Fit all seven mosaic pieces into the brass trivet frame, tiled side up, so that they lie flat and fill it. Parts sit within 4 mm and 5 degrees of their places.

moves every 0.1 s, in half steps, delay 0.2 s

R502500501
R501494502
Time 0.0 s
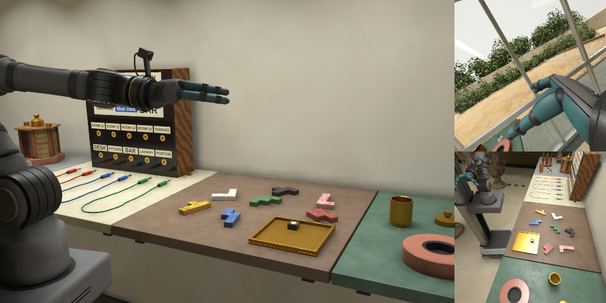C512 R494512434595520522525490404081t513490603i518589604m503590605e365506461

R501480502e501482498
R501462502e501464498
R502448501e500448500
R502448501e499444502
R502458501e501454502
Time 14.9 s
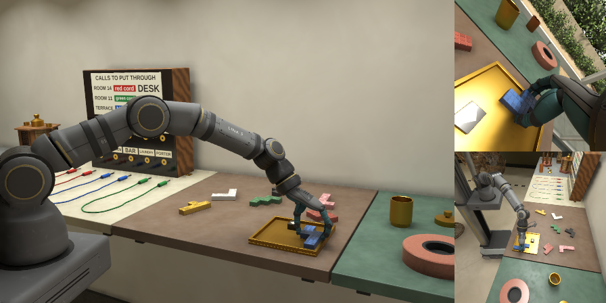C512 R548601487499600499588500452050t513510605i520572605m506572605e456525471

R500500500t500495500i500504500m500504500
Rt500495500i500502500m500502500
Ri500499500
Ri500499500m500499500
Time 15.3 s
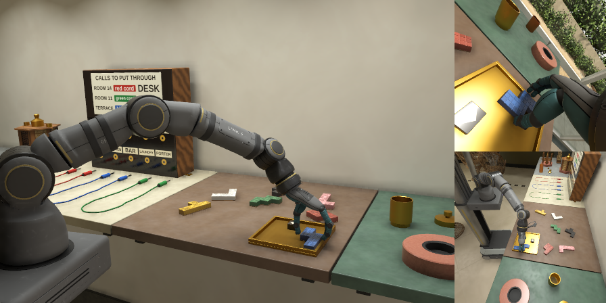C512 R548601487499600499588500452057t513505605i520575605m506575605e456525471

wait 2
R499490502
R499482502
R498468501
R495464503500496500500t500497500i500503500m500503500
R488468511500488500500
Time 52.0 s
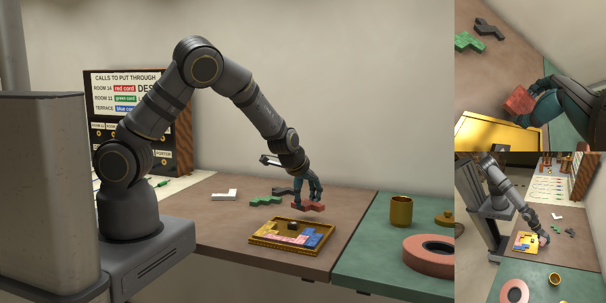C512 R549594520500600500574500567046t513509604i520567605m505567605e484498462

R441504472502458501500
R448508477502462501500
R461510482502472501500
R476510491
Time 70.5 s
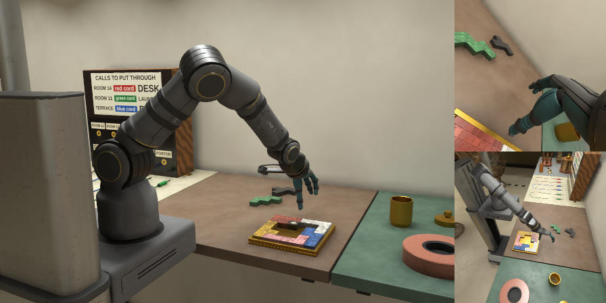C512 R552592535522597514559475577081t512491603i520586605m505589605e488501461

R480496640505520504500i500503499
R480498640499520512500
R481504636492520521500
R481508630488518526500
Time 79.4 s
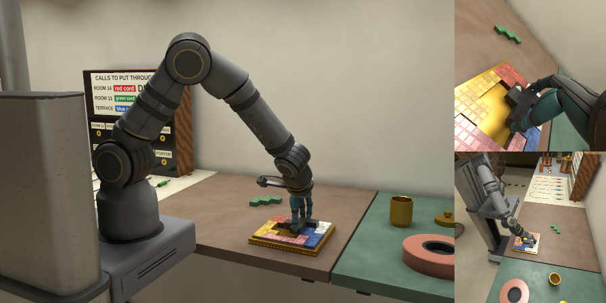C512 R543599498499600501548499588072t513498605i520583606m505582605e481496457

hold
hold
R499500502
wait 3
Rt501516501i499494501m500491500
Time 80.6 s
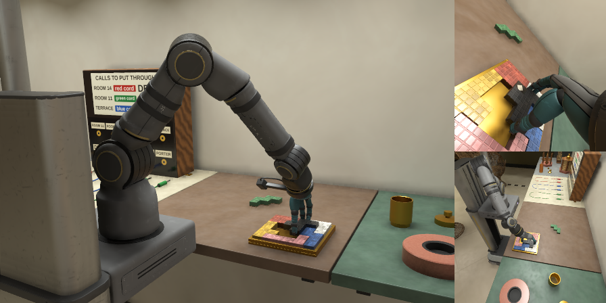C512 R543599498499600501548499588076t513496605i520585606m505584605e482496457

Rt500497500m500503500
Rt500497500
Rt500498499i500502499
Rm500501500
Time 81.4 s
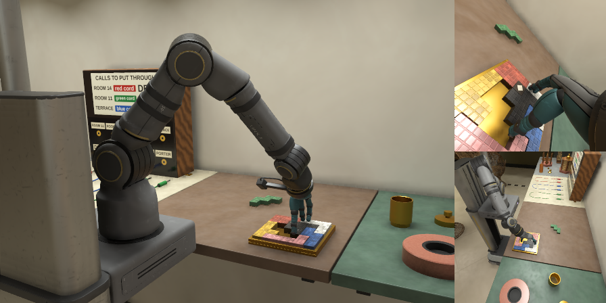C512 R543599498499600501548499588081t512492604i520584606m505587605e482496457

hold
R502492501
R501484502
R501476504
R497472512t500505501i500501499m500497500
R492478535t500507501i500496499m500495500
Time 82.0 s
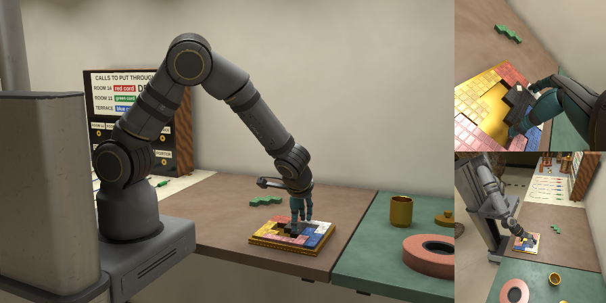C512 R543598498499600501548499588081t512491604i520584606m505587605e481495458

R488486563i500494499m500495500
R480494598t500504500i500498499m500495500
R475498622498502499500t500503499i500499499m500495500
R471500635t500502500m500498500
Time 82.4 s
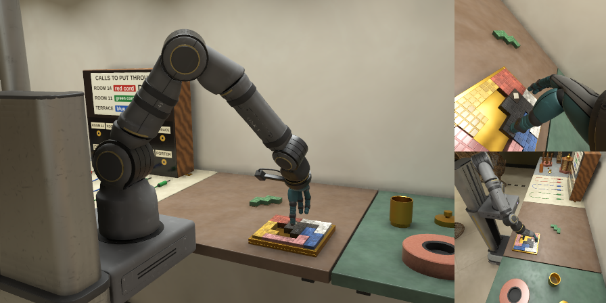C512 R542595506499600501548499588069t513499605i520578606m505582605e479494462

R471500642t500509501i500495500m500495500
R471500642501502498500t500501500i501500500m500499500
R471500642501504498500m500499500
R469500641i500502500
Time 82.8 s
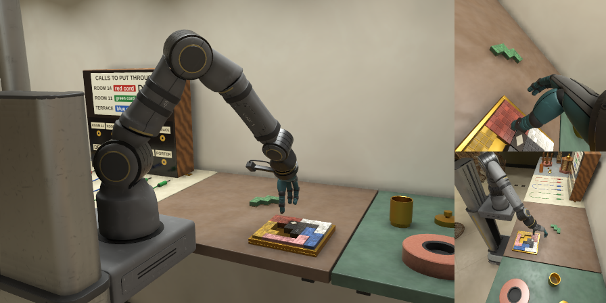C512 R537595526499600500549500587060t513504605i520576605m505577605e480494472

R469502641
R472508631500502500500t500499500
R475514616
R482516584501502498500
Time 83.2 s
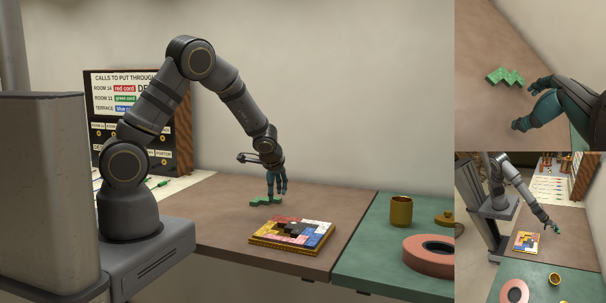C512 R533595549500600500550500586063t513502605i520578605m505577605e479497487

R489514553
R495508526
hold
R499500502500500500500
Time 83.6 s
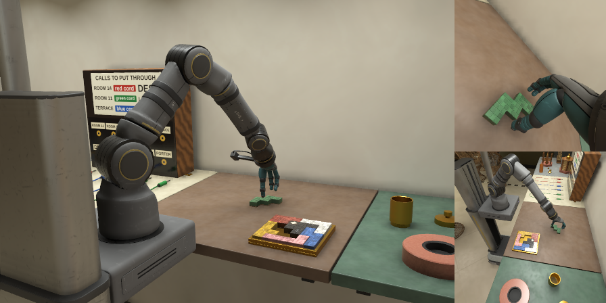C512 R530598563500600500551500586064t513501605i520578605m505577605e478500496

hold
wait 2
R502508499
R503516497
R504524495
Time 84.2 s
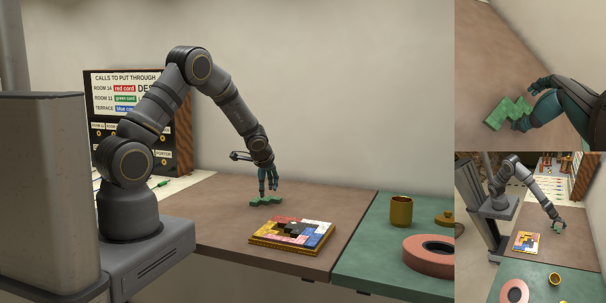C512 R530598563500600500551500586064t513501605i520578605m505577605e478500496

R501524496t500502500i500497500m500497500
R501522498t500503500i500498500m500498500
R500518500t500510501i500495501m500495500
Rt500501500i500499500m500499500
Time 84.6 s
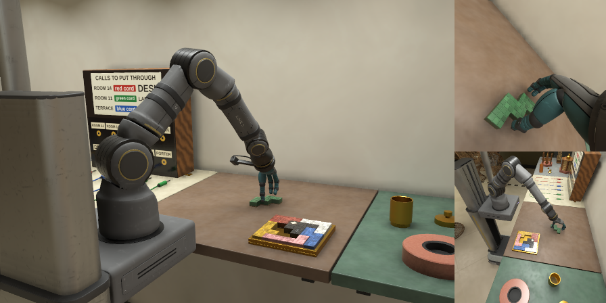C512 R530602563500600500551500586060t513503605i520576605m505575605e481502495

R500506500t500507500i500495500m500496500
Rt500497499i500501499m500501500
Rt500499500i500499500m500497500
Rt500497500i500495500m500495500
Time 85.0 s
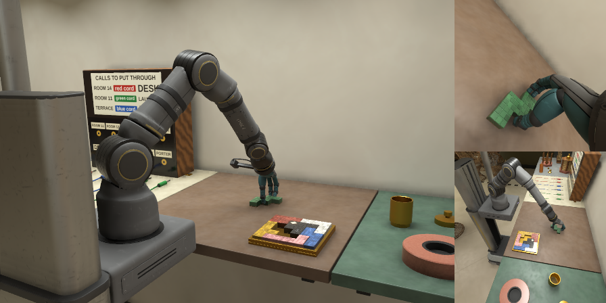C512 R530603563500600500551500586052t513508605i520572605m505573605e482503495

Ri500495500
Ri500495500m500495500
Rt500499500i500495500m500501500
Ri500495500
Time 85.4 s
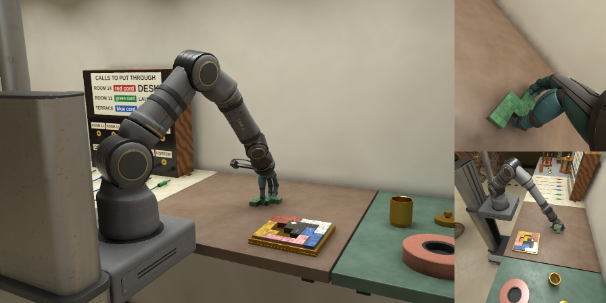C512 R530603563500600500551500586051t512505605i520568605m505568605e482503495

Ri500499500m500499500
Rt501508500i500497500m500494499
Rt501517499i499494499m500490498
Rt501522498i499491499m500490498
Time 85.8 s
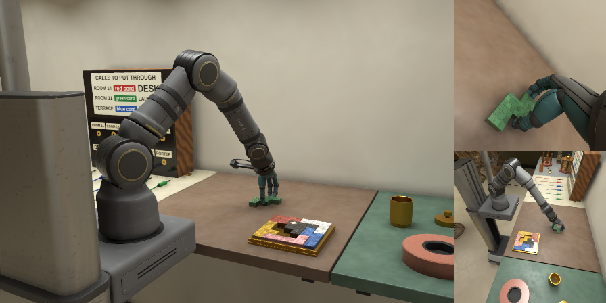C512 R530603563500600500551500586048t513505605i520566606m505566605e482503495

Rt501520498i499491498
Rt501521497i499488498m500489498
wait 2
R500488500
R501476498
R502460494500496500500
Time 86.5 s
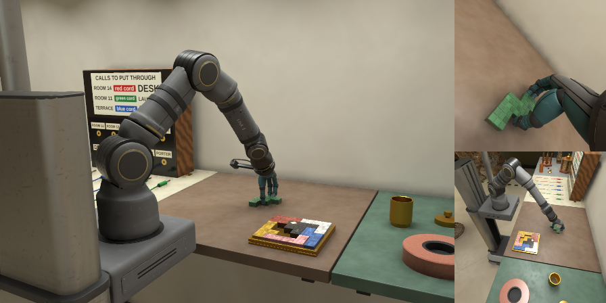C512 R530603563500600500551500586046t513506605i520565605m506565605e482503495

R502450486500490500500
R500450471499478502500
R501458454499468502500
R501474440499458502500
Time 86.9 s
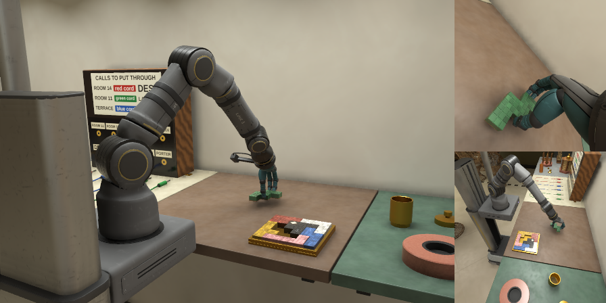C512 R530596561500600500547500588046t513506605i520565605m506565605e479499493

R503488432500454500500e522496440
R502496430500450500500e522500446
R502498430502450501500e520504454
R502498430501448502500e521506458
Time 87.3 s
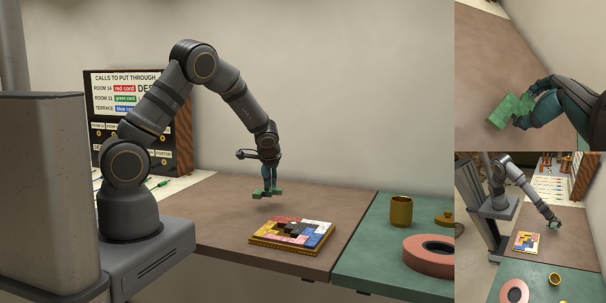C512 R530593549500600500520500598046t513506605i520565605m506565605e482497482

R504498430499450502500
R502498430499450502500
R502500430499450502500
R502500428499450502500
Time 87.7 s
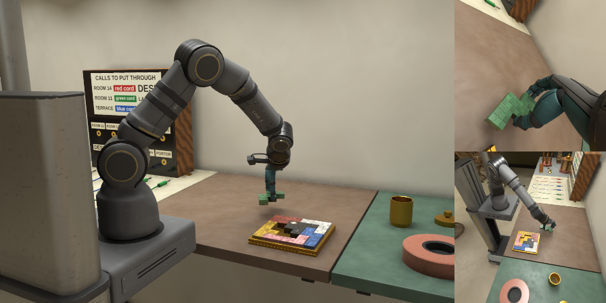C512 R530593539499600500495500600046t513506605i520565605m506565605e485498476

R502500428499450502500
R502500428499450502500
R502498430500450500500
R502498430500448500500
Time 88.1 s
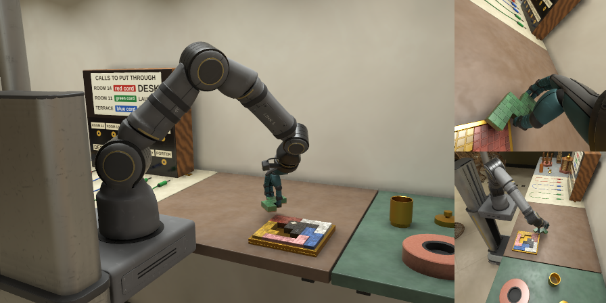C512 R530593525499600500463500593046t513506605i520565605m506565605e488500472

R502498430498450499500
R502500430498450501500
R502500430498450501500
R501500432499450502500
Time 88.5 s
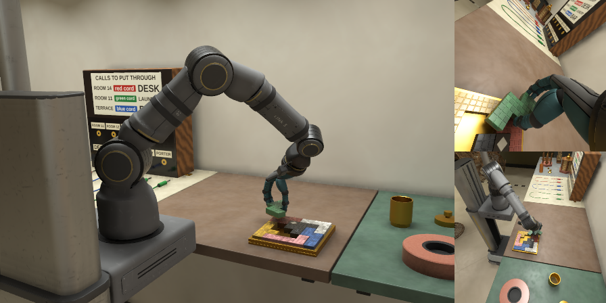C512 R531593515499600499441500580046t513506605i520565605m506565605e490503469

R501500432499450502500
R500504435499454502500
R502508444498460499500
R499512460498470499500
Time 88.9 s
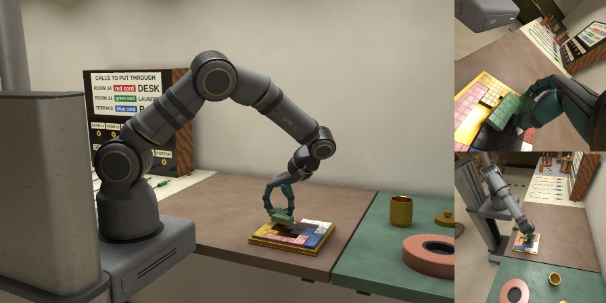C512 R531593504498600499420499560046t513506604i520565605m506565605e493505467

R501510475498480499500
hold
hold
R500500500
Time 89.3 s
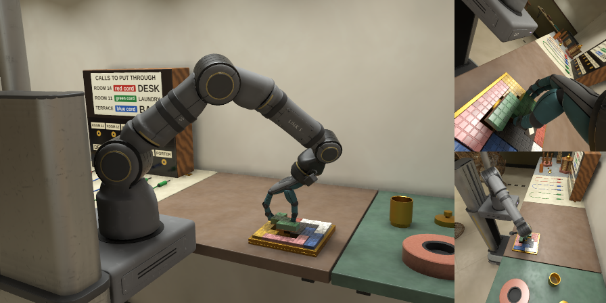C512 R531595498499600498413500548046t513506604i520565605m506565605e494507466

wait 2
R499502502
R498506501502500499500
R498508501504500499500
R498508499
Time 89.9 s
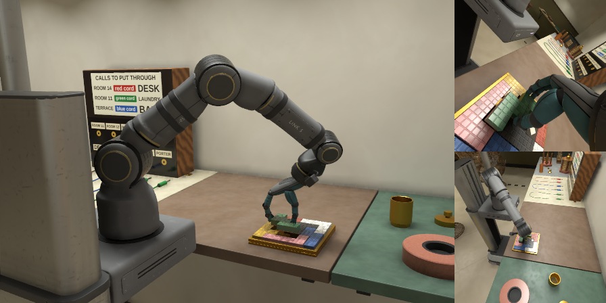C512 R531596498499600498412500548046t513506604i520565605m506565605e494507466

R498508499
R500510500
R500510500
R500508500
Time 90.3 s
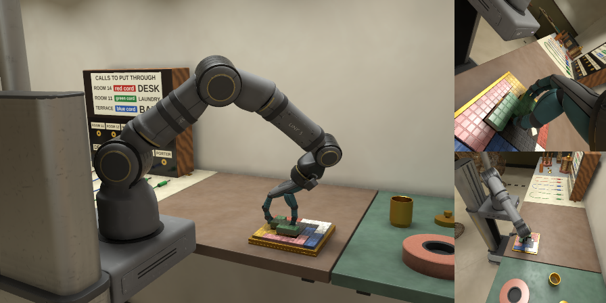C512 R531597498499600500412499548046t513506604i520565605m506565605e494508466

R500506500
R499506502
R499506502
hold
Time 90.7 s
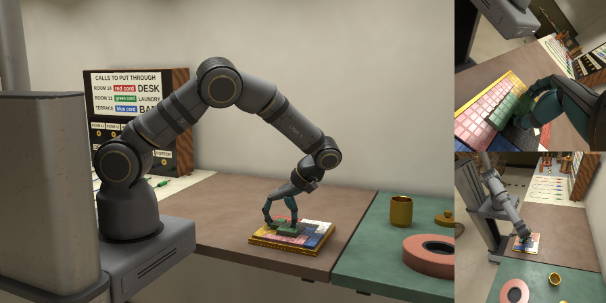C512 R531599498499600500412499548046t513506604i520565605m506565605e495508466

hold
hold
Rt501516499i500492499m499492498
Rt500506500i500497500m500497500
Rt500499500i500501500m500501500
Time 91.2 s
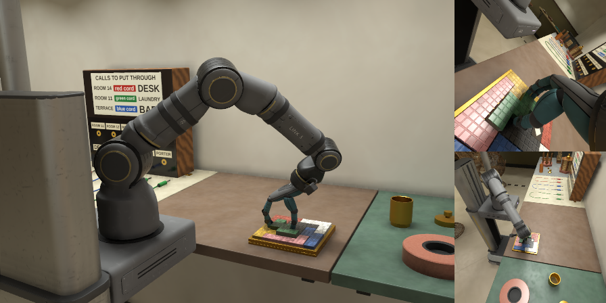C512 R531599498499600500412499548046t513506604i520565605m506565605e495508466

Rt500499500
Rt500499500i500502500m500502500
Rt500498500i500502500m500503500
Rt500497500i500506500m500507500
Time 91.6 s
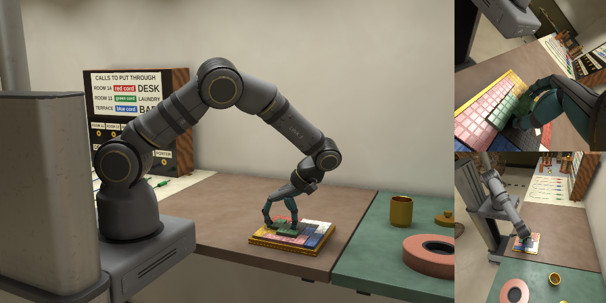C512 R531599498499600500412499548050t513504605i520566605m505566605e495508466

Rt500499500i500507500m500508500
Rt500501500m500505500
Rt500502500
Rt500502500
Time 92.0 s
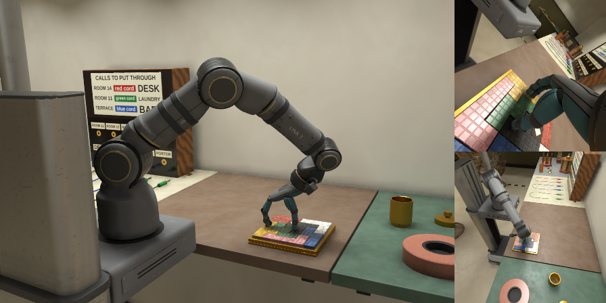C512 R531599498499600500412499548058t513502605i520572605m505573605e495508466

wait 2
R500488500
R500474500
R500452500501502498500
R496436499t500497500i500503500m500504500
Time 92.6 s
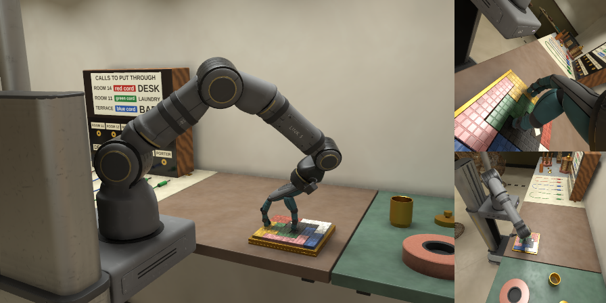C512 R530597498499600500412499548057t513504605i520574605m505574605e495508466

R487428496502500492500t500492500i500509500m500509500
R473424492504500485500t500491500i500510500m500510500
R458424488509500476500
R446424484511500468500i500502500
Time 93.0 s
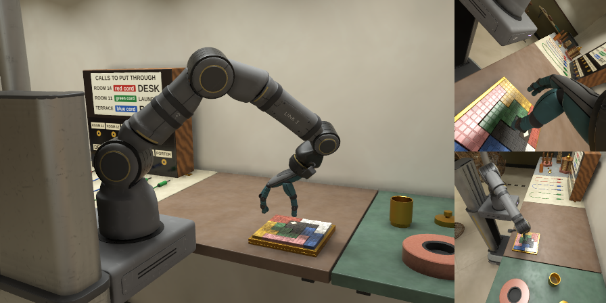C512 R528585497505600502413504549074t513496605i520583606m506583605e488500465

R439438480513500464500
R435454479513500462500
R437476480513500464500
R441490481510500467500
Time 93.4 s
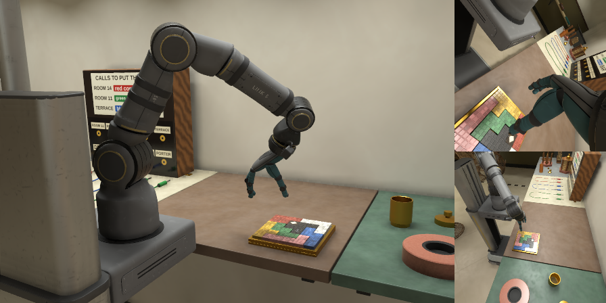C512 R520576494523597508415516549077t513495605i520584606m506584605e467487465

R454498487508500473500
R470502489506500481500
R485500496
hold
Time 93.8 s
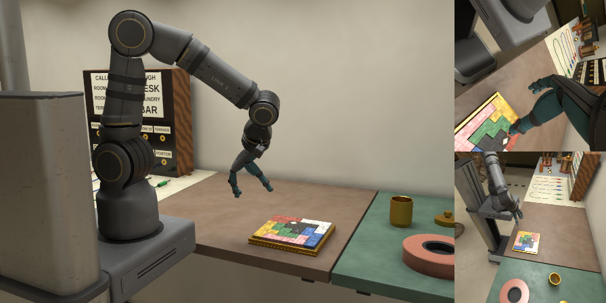C512 R512574492539591513419528551077t513495605i520584606m506584605e450483470

R498500499
hold
hold
hold
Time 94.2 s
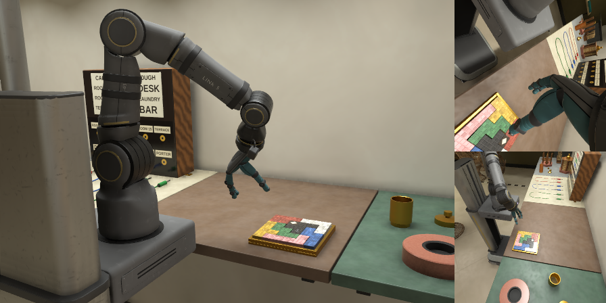C512 R511575492541590514419529551077t513495605i520584606m506584605e448483471

hold
hold
hold
hold
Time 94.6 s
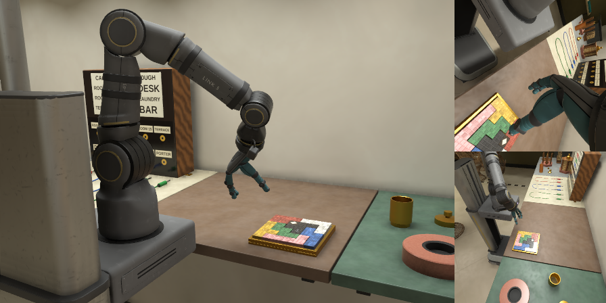C512 R511575491541590514419529551077t513495605i520584606m506584605e449483471

hold
